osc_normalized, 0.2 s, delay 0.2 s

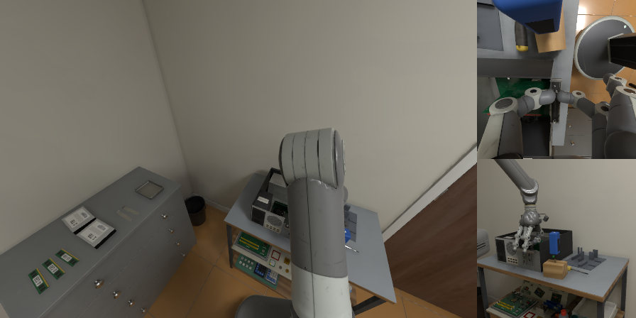R 457 -137 958, 0 0 -100, -93 37 0, 1, tips 0 -14 158, 30 95 176, 0 10 160, -30 101 174. Base. Camera 27 166 1701, 79 9 -61, 11 -99 0

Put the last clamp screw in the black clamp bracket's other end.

[0.001, -0.001, -0.070, 0.000, 0.000, 0.000, 1.00, 0.000, 0.000, 0.000, 0.000, 0.000, 0.000, 0.000, 0.000, 0.000, 0.000, 0.000, 0.000, 0.000, 0.000, 0.000]
